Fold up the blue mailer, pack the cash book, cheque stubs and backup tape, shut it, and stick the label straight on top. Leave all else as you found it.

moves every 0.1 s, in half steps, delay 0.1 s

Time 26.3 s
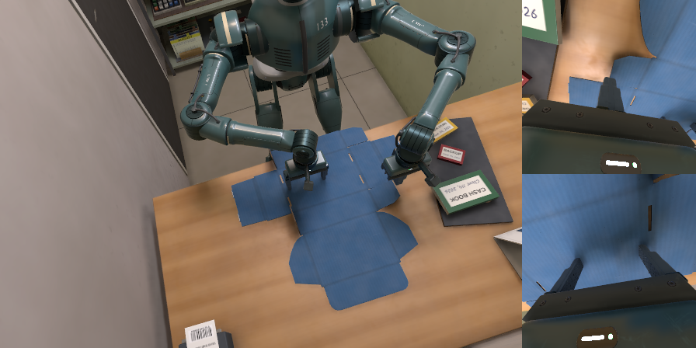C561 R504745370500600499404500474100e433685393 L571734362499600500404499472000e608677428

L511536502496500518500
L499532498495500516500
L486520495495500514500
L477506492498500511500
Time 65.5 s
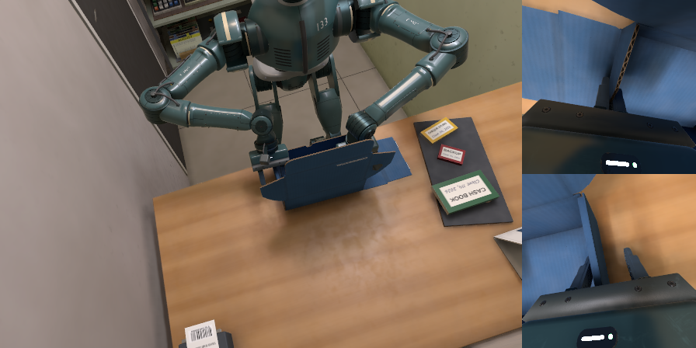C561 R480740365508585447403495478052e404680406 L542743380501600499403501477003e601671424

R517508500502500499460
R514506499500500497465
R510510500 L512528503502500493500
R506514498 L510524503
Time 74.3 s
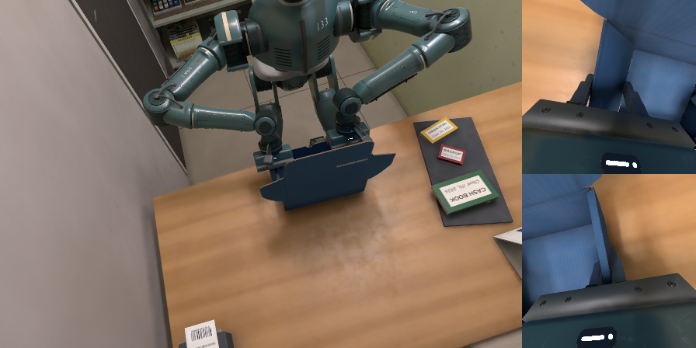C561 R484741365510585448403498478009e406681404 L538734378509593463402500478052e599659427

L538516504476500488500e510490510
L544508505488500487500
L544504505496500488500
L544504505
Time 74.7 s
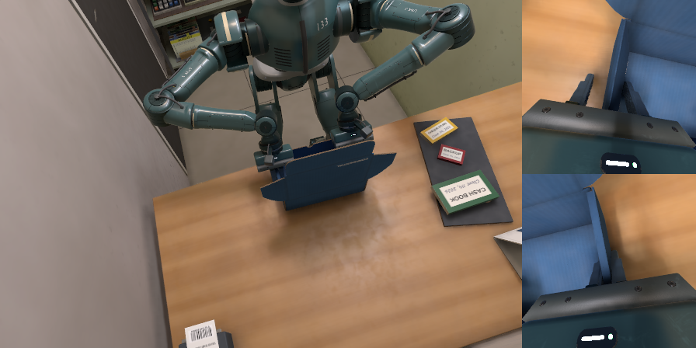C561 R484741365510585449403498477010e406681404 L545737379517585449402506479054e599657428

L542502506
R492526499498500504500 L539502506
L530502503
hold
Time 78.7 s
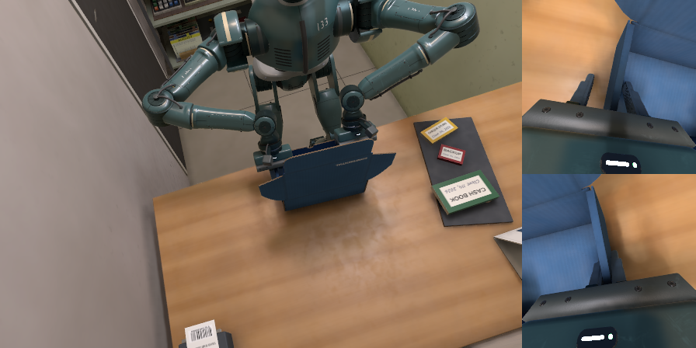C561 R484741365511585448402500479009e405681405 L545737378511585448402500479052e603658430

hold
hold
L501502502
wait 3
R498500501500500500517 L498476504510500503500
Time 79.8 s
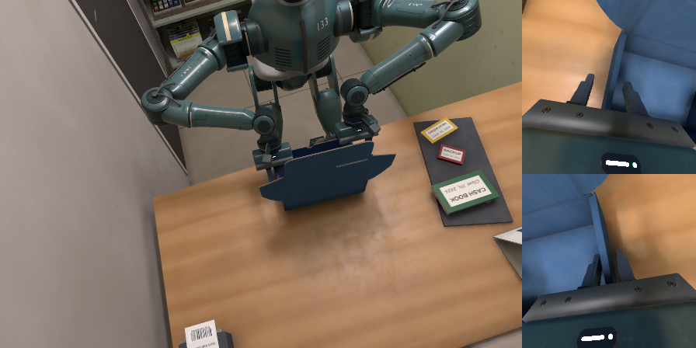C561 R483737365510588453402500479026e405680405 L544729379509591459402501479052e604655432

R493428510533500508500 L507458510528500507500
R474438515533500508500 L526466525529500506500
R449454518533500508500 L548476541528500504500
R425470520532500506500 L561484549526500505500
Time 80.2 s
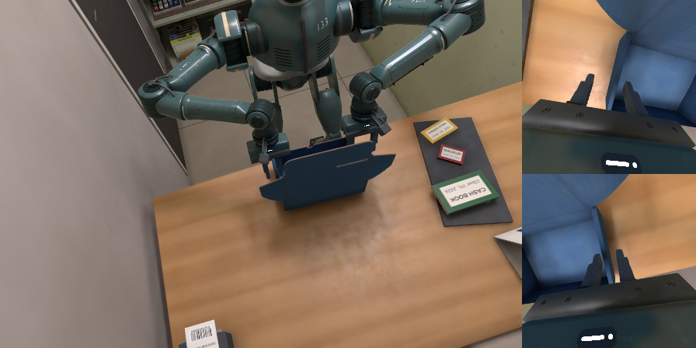C561 R480723368505597475402500479026e407672405 L548721383505598478402500479052e606653434

R413478520530500507500e456494535 L565486551526500505500
R411484521528500507500 L563488548524500505500
R422486518525500507500 L554490542521500505500e536508538
R453492510515500504500 L532494526514500502500e517498522
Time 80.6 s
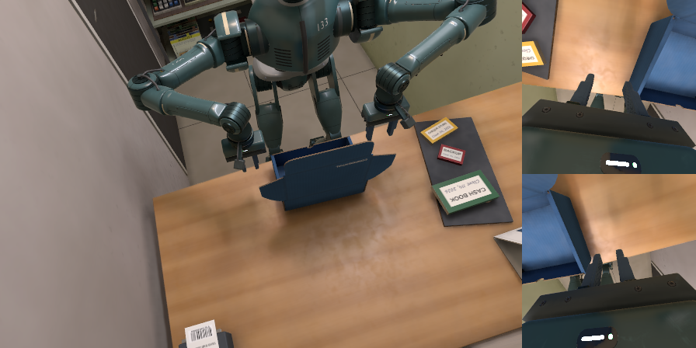C561 R462719372501600496402500479026e398671412 L561717393500600496402499479052e617656444

L512498509e503496508
R498502501 Le499500498
hold
hold
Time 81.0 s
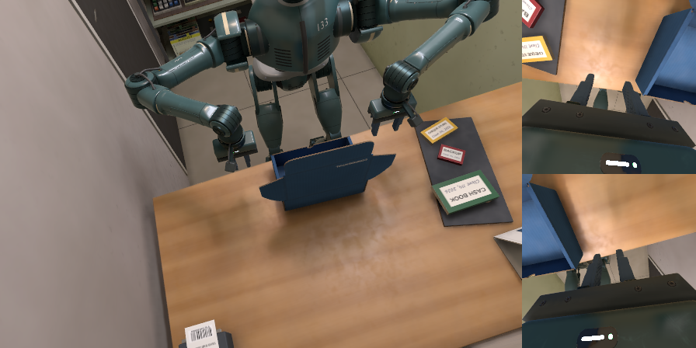C561 R458718373500600500402500479026e396672414 L564717395500600500402500479052e619656447

L520502493500480500540
L542502486500458500540
L557502480500442500540
L562502476499436498540
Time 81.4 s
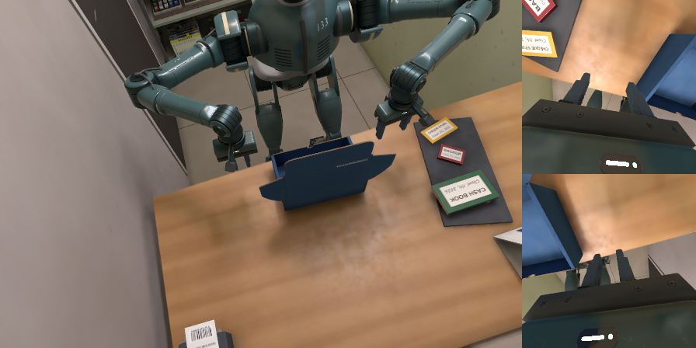C561 R458718373500600500402500479026e396672414 L569717393500600500408500460070e621657448

L562504466499434498536e507502510
L561504458500432500500e500500500
L555504447500432500500e490498487
L549504439500434500500e484502475
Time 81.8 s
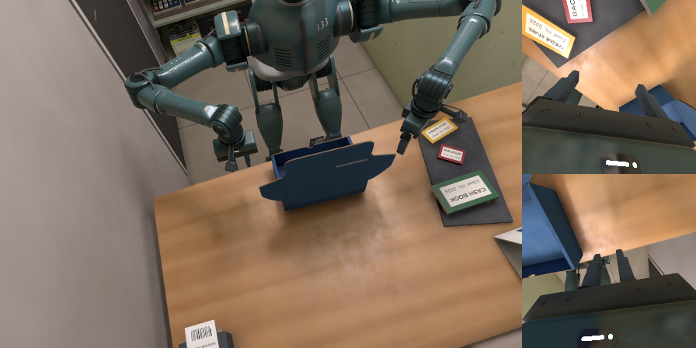C561 R458718373500600500402500479026e396672414 L582718386500600500438500421106e623658450

L548506430500434500500e475502463
L546506424502434499500
L545506419500434497500
L549510419499434498500
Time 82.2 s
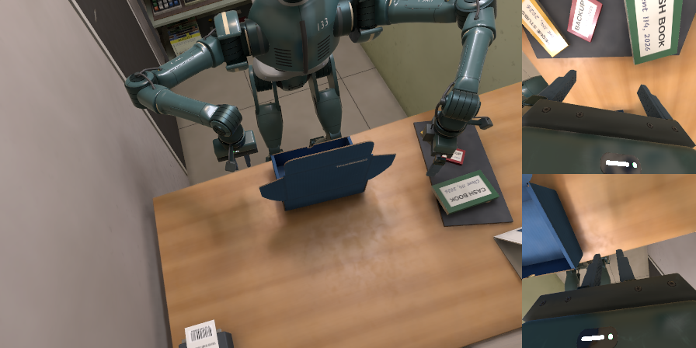C561 R458718373500600500402500479026e396672414 L592718370500600501483501401110e617658443

L566520421499440498500
L582532429499448498500
L585538447499466498500
L581538468499484498500
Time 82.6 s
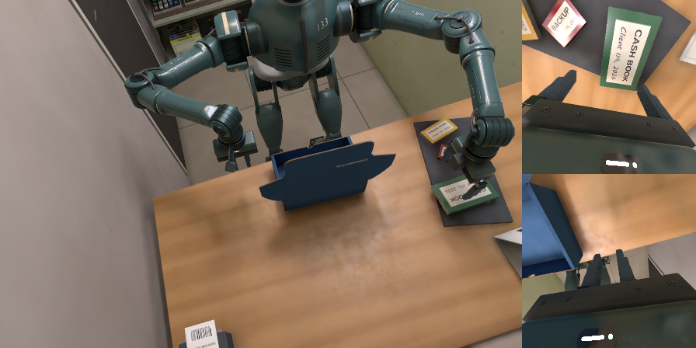C561 R458718373500600500402500479026e396672414 L607723355500600501525501403110e608664431

L551526485
hold
L502500499
hold
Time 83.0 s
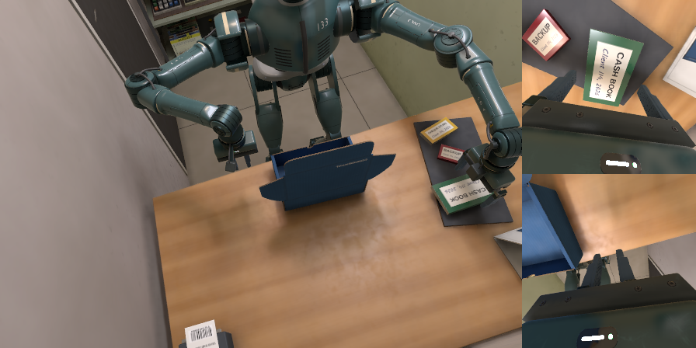C561 R458718373500600500402500479026e396672414 L616727352500600500529500404110e604671426

hold
hold
L499498498
hold
hold
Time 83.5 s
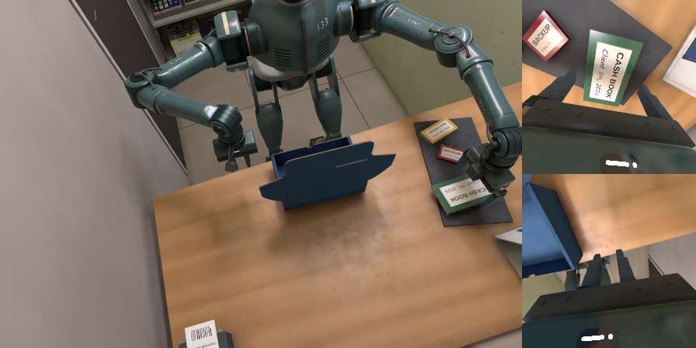C561 R458718373500600500402500479026e396672414 L616727352501600500528500404110e605671426

hold
L494526499
L492548499
L493552500502500499500
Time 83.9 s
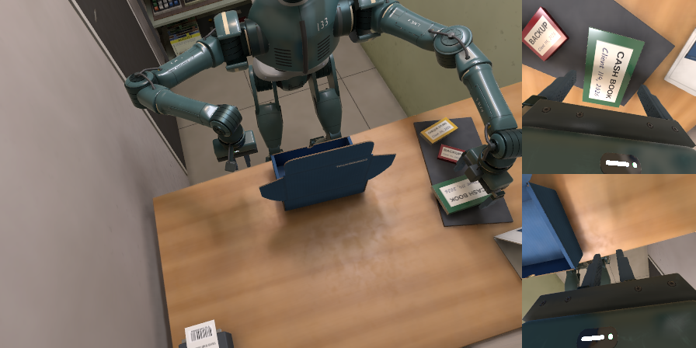C561 R458718373500600500402500479026e396672414 L615730351501600500528500404110e605672426

L497540500
L498522501
L500508500
hold
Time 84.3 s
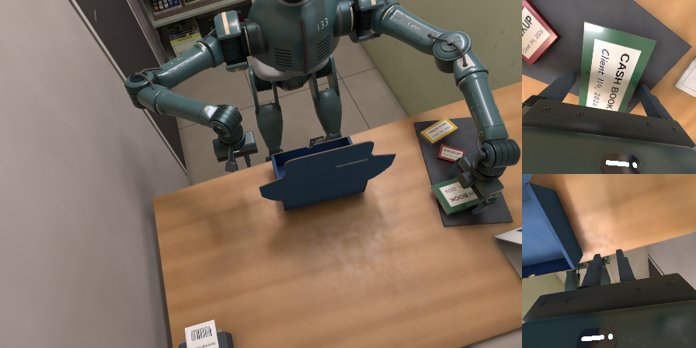C561 R458718373500600500402500479026e396672414 L614738351501600501528500404110e605676426

hold
L500500500500500500476
hold
hold
hold
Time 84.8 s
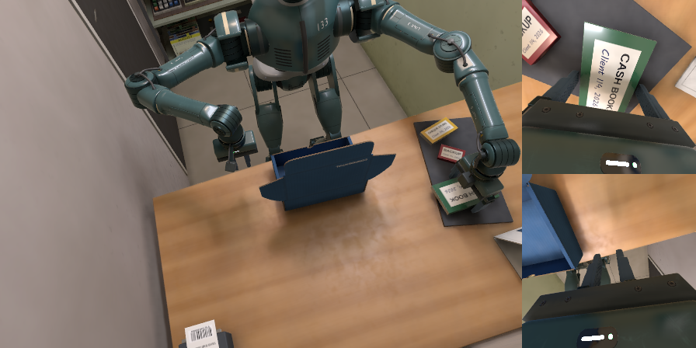C561 R458718373500600500402500479026e396672414 L614738351501600500528500404098e605676426

hold
hold
L500498500500500500494
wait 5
L499478498
L499458498
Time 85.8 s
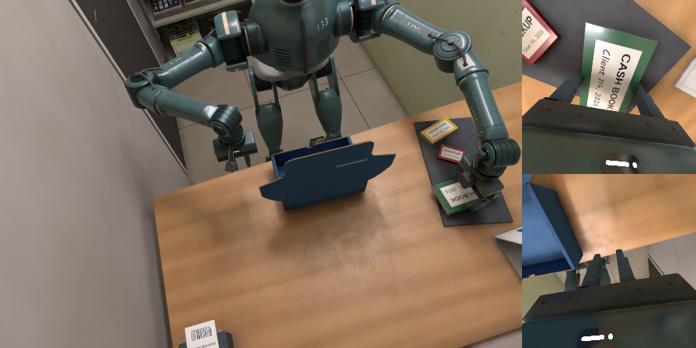C561 R458718373500600500402500479026e396672414 L614737351501600501528500404090e605676426

L499446498
L500450500
L500468500
hold
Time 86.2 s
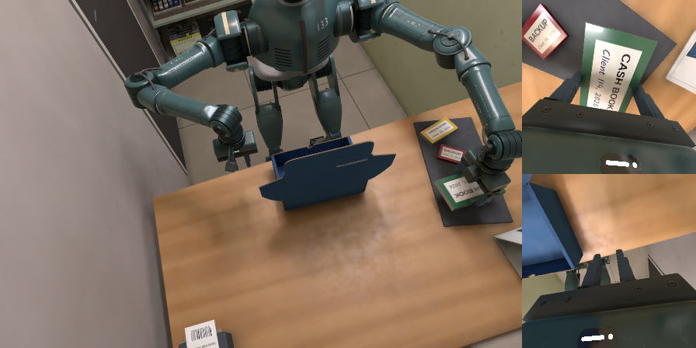C561 R458718373500600500402500479026e396672414 L614728351501600500528500404090e604672426

L501500502
hold
L496496501
L470484507500502500500
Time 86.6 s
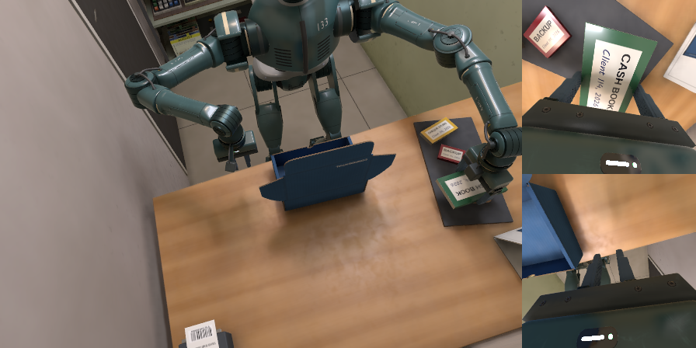C561 R458718373500600500402500479026e396672414 L614726351501600501528500404090e604671426

L440472520498506501500e522458526
L421466544498506501500e535444544
L416468565500506503500e541446555
L420476587500506503500
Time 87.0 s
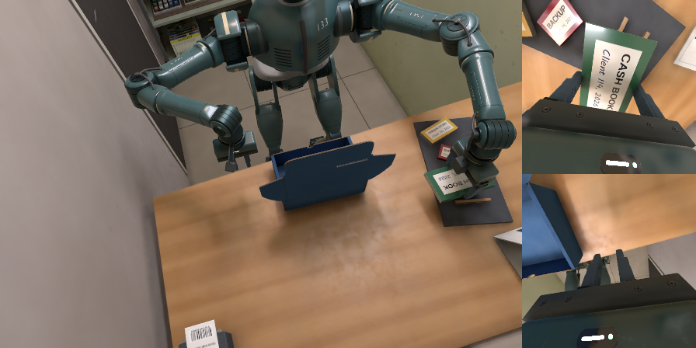C561 R458718373500600500402500479026e396672414 L604722356501600500525500403090e608663431

L429484605
L425490608501504502500
L414492596
L394494566e490472507
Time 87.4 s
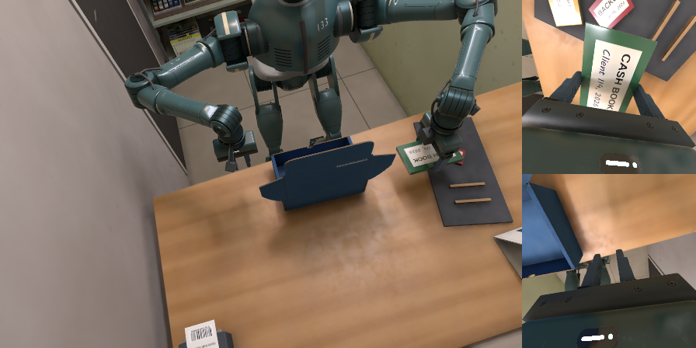C561 R458718373500600500402500479026e396672414 L588718376500600499522499403090e618656445

L379496532500502500500e460470473
L371498501e438476446
L370500482501502502500e424484434
L371502474e413488433
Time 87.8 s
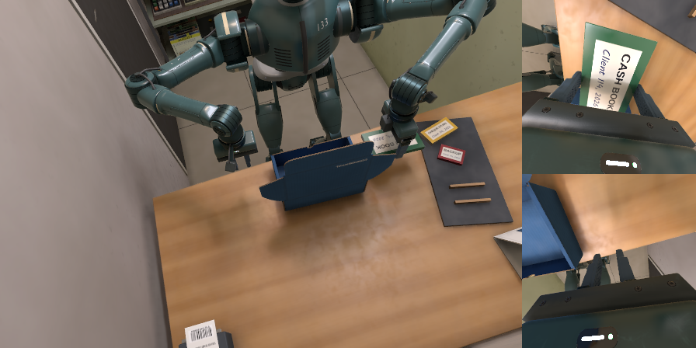C561 R458718373500600500402500479026e396672414 L563717385501600500521499402090e612650442

L371502471e406494438
L371500471e401500444
L373502473e396506447
L381514474e399514455
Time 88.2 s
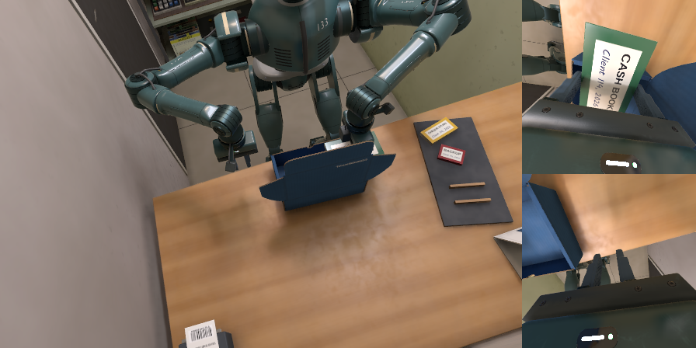C561 R458718373500600500402500479026e396672414 L536718379500600501520500402090e591649428

L392532475
L428566481
L469598488
L495598494
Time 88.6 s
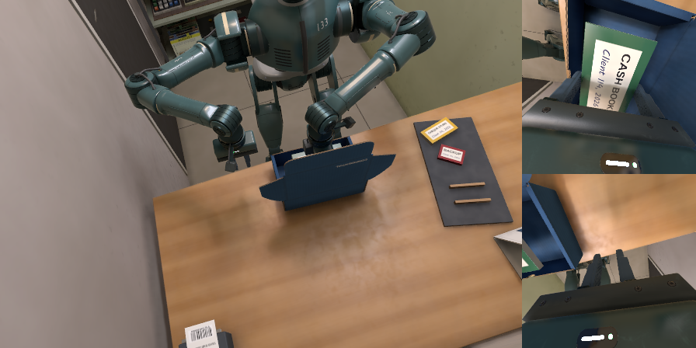C561 R458718373500600500402500479026e396672414 L514725374500600501520500402090e572654419

L500574497
L500540500
hold
hold
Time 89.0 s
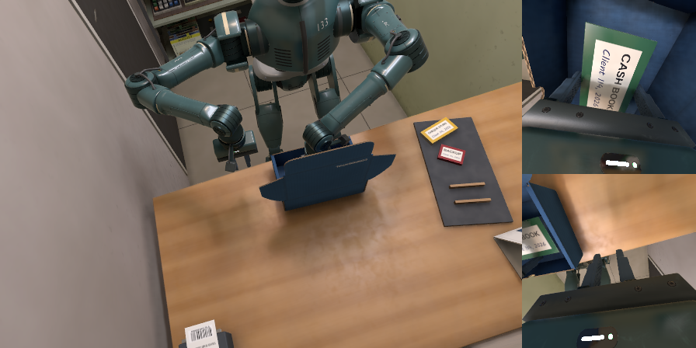C561 R458718373500600500402500479026e396672414 L513741374500600500520500402090e571662416

hold
hold
L500504500
L500508500
L500512500
